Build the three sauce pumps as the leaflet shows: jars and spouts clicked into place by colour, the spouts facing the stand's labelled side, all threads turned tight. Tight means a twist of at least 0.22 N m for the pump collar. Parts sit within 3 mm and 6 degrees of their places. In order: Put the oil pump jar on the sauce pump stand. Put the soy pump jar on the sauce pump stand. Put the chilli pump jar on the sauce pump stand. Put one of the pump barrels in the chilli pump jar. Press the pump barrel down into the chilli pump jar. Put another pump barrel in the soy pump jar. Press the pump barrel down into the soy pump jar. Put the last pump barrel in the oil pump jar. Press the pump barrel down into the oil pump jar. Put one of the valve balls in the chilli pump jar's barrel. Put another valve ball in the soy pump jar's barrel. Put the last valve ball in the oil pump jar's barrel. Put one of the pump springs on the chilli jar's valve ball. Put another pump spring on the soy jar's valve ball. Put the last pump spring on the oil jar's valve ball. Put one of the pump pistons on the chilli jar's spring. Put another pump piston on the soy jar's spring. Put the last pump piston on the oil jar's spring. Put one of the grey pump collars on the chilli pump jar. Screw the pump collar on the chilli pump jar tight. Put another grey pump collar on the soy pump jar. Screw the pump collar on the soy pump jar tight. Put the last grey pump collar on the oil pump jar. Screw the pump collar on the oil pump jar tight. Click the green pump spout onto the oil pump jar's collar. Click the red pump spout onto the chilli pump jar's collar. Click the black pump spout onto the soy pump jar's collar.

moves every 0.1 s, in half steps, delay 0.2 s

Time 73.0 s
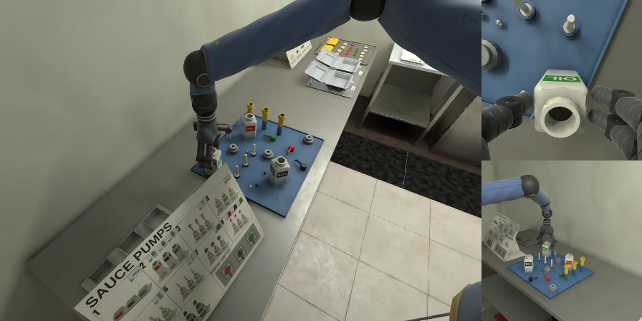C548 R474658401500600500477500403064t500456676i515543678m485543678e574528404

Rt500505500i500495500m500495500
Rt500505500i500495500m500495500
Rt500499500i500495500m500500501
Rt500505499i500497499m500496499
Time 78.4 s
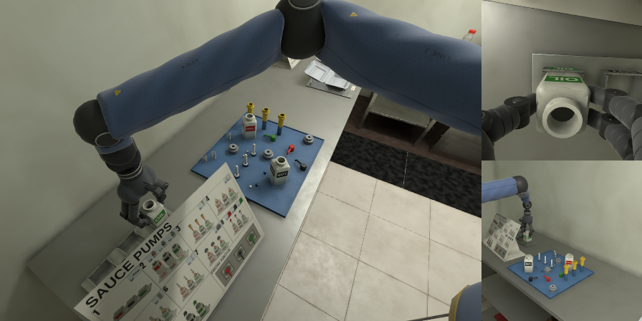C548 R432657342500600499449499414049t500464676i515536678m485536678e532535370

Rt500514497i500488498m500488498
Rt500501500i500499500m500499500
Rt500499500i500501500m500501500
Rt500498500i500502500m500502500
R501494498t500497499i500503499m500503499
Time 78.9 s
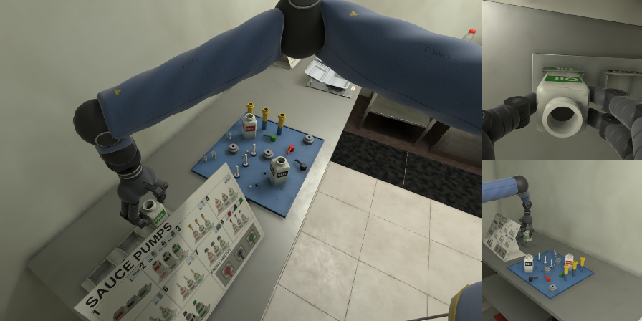C548 R432657342500600499449499414052t500463677i515538678m485538678e532535370

Rt500492500i500507500m500507500
Rt500491500i500508500m500508500
Ri500505500m500505500
hold
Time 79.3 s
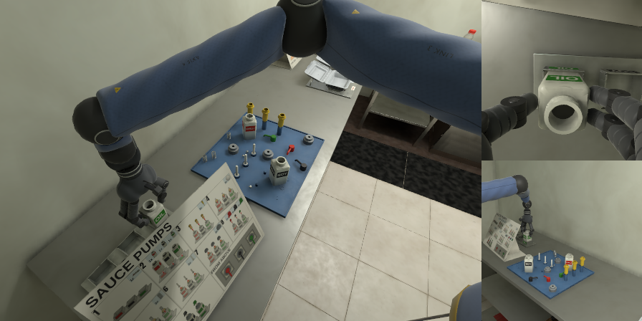C548 R432656343500600499449499414064t500457676i515543678m485543678e532535370

hold
R502486497
R502468497
R501444498
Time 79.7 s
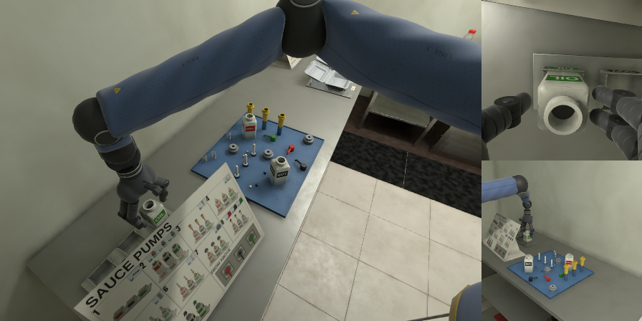C548 R432656343500600499449499414071t500452676i515546678m485546678e532534370

R503424500e505462496
R519420511500504500500e518438503
R548432532500510500500e540434526
R578452555500516500500e566452556
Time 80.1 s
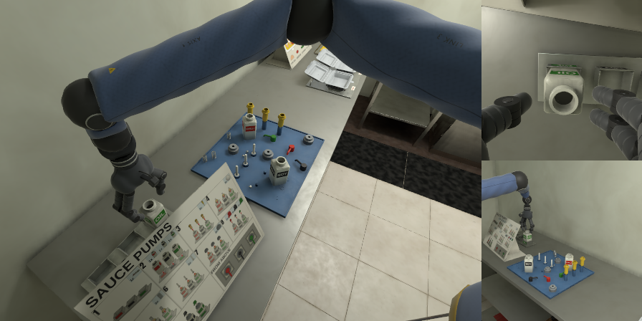C548 R433642344500600499448499414071t500452676i515546678m485546678e535525371

R598470572500520500500e582480578
R608484576501522498500e592494582
R611492576501524498500e595500580
R611494571500526497500e600502576
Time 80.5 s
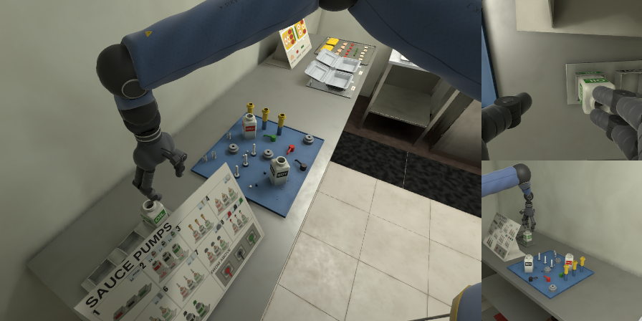C548 R452635357499600500438499422071t500452676i515546678m485546678e553517387

R615494567498528499500e606504572
R618492562500530500500e609506567
R622492557501530498500e613508563
R625492549501530498500e613510555
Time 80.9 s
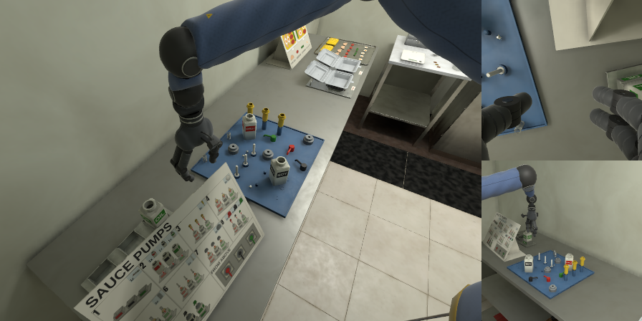C548 R476635372499600500423499436071t500452676i515546678m485546678e576516402

R626494543501530498500e618514552
R628492537501530498500e624510546
R632494532500528497500e624512539
R631496526500524497500e623518533
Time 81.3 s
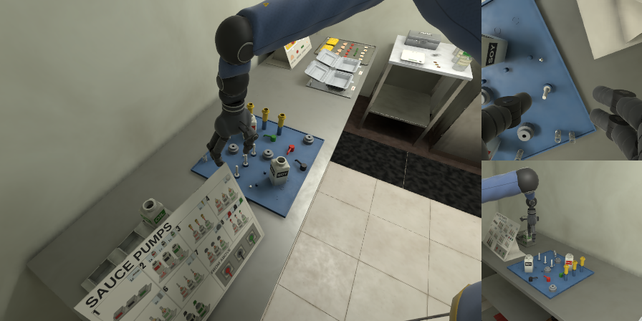C548 R502634382498600501411499454071t500452676i515546678m485546678e602518413

R628500524500522497500e624524529
R614510522500520497500e609514519
R593520517501514498500e589500509
R564524511501508498500e558500504
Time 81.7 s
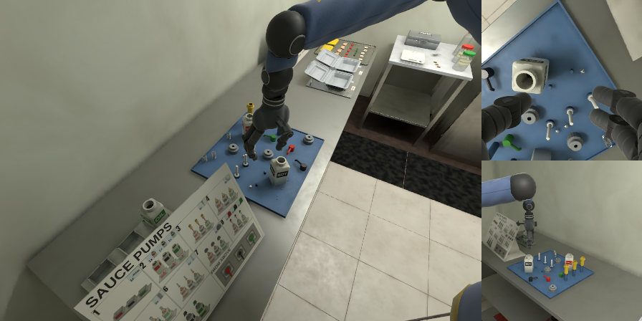C548 R528635388498600500405499469071t500452676i515546678m485546678e628521419

R534524504500506497500
R514518500
hold
R501500498
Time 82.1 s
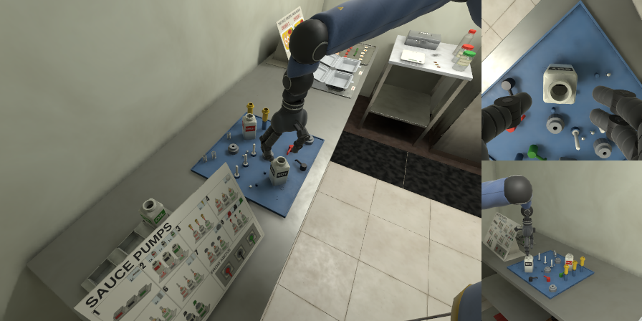C548 R537639389499600500403499474071t500452676i515546678m485546678e635521420

hold
hold
R502510497
R502526497
R501546498
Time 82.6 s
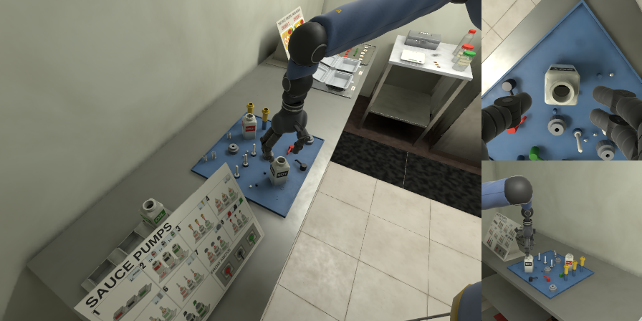C548 R537640390499600500403500474071t500452676i515546678m485546678e635522420

R500556497
R502556497e489526505
R501548496e492520504
R501532496
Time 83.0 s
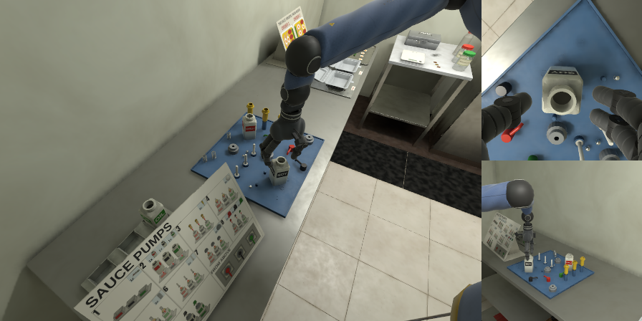C548 R537651390500600500403500474071t500452676i515546678m485546678e633527421

R501520496
R501508498
hold
hold
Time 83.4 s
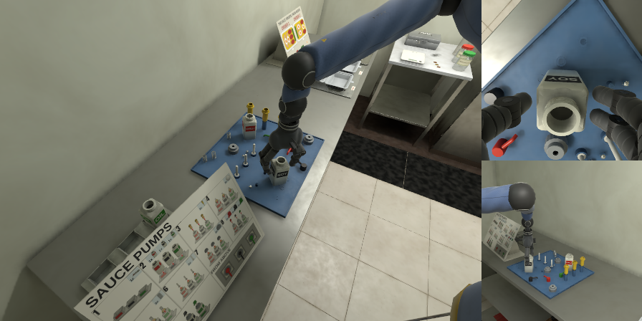C548 R537658389500600500403500474071t500452676i515546678m485546678e631529421

hold
Rt500505500i500495500m500495500
hold
Rt500505500i500495500m500495500
Rt500505500i500495500m500495500
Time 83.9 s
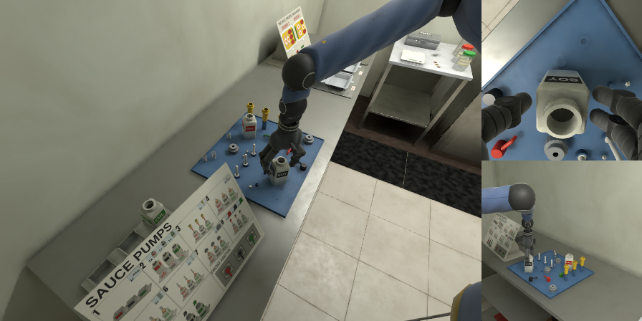C548 R537658390500600500403500474070t500453676i515545678m485546678e631529421

Rt500505500i500495500m500495500
Rt500505500i500495500m500495500
Rt500505500i500495500m500495500
Rt500500501i500499500m500499500
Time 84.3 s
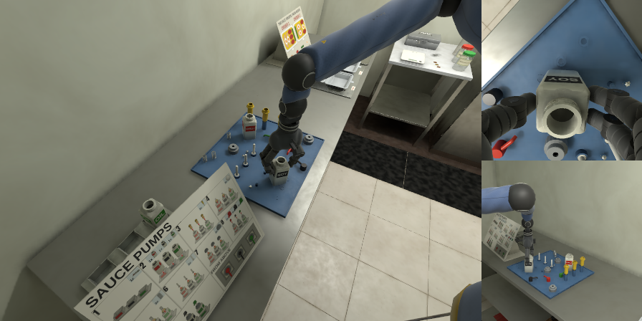C548 R537658390500600500403500474053t500461677i515537678m485538678e631529421

Rt500510498i500492498m500492498
Rt500521494i500484496m500484496
Rt500529490i500478494m500478494
hold
Rt500528491i500477494m500477494
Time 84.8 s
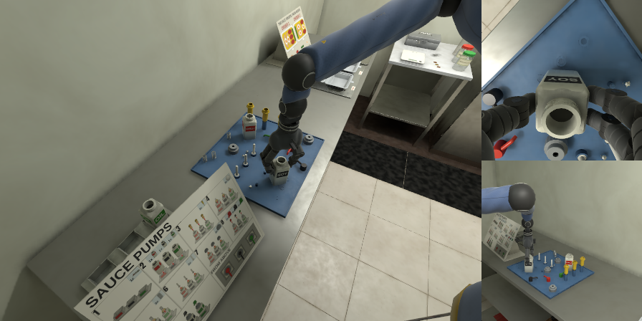C548 R537658390500600500403500474050t500464676i515536678m485536678e631530421

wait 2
R498480496
R492464494500496500500
R468452490500490500500
R442448486500482500500e451470490
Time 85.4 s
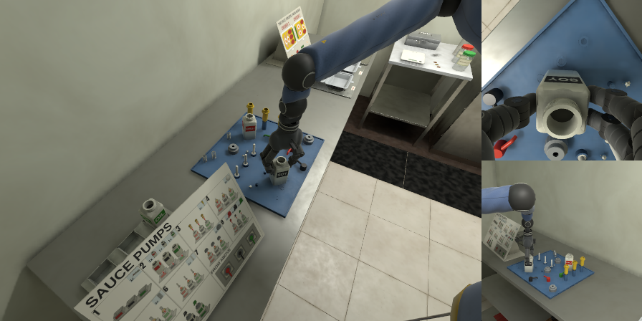C548 R537656390499600500403500474050t500464676i515536678m485536678e632528421

R411444484500472500500e424460483
R393442478500464500500e404460476
R385442475500458500500e396462470
R385442475500454500500e399458465
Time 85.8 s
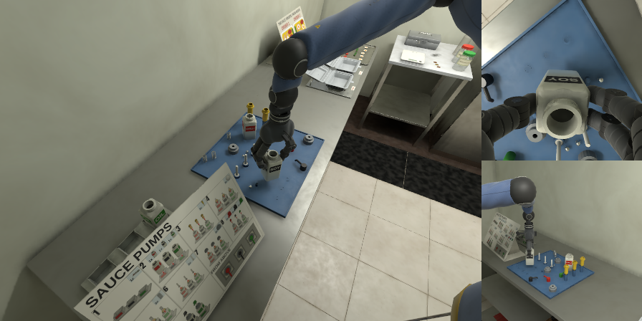C548 R523645387499600500409499459049t500464676i515536678m485536678e617520418

R387442476500448500500
R386442474500444500500
R387446466500442500500
R384450460500440500500e396466443
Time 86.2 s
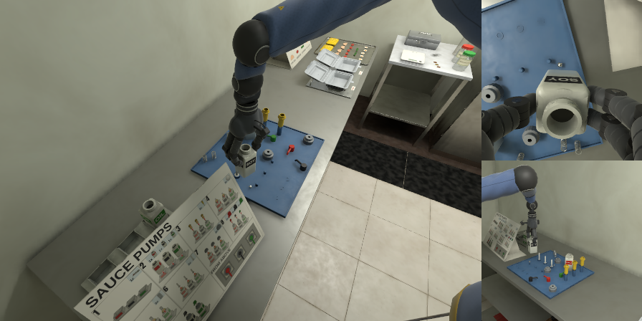C548 R499634383500600499429499430049t500464676i515536678m485536678e595511409

R387454452500440500500e397464437
R390456444499438502500e398468433
R393462437499436502500e402472428
R395466430500436503500
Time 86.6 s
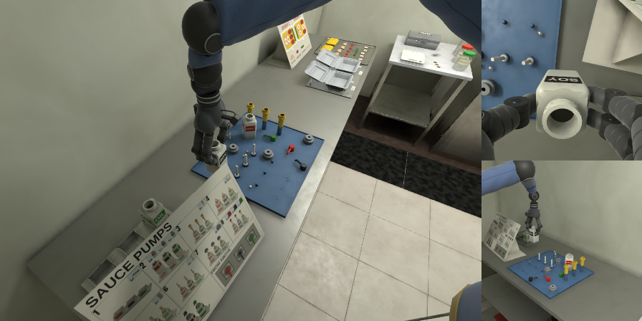C548 R475624374501600499465499406049t500464676i515536678m485536678e574503396

R399472421502436501500
R405476413500438500500
R409484406499438502500e410488409
R413488402499440502500
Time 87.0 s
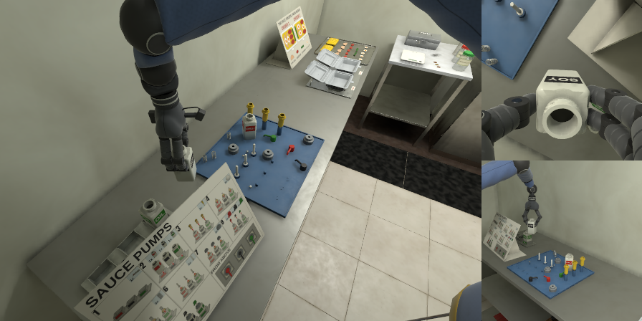C548 R453618360501600499511499401049t500464676i515536678m485536678e553499378

R418492398500442503500
R421500397500444503500
R425522402499448502500e421520405
R429546410499450502500e423536408
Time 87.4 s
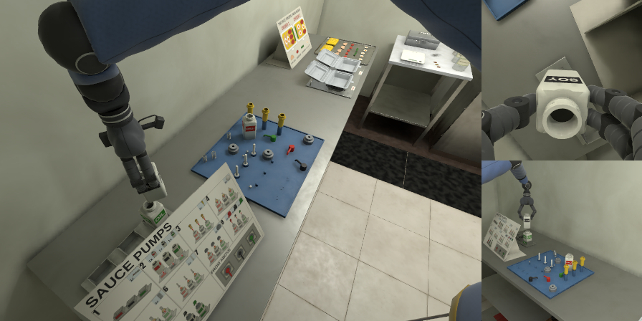C548 R435617340501600499552498414049t500464676i515536678m485536678e536497359

R445576429499456502500e432554430
R461596451500462503500e446576462
R480594473500472503500e463582491
R493580485499478502500
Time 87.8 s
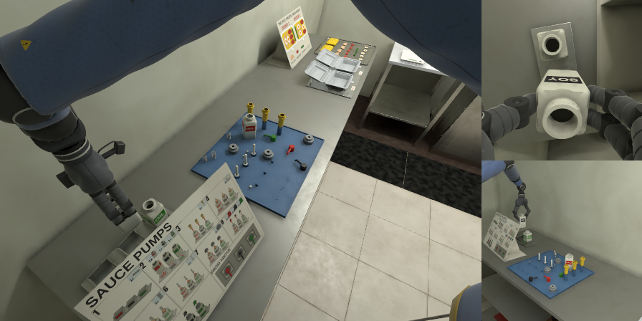C548 R421628323502600499578497437049t500464676i515536678m485536678e523506343

R501554496499486502500
R502536497500492503500
hold
R502504497
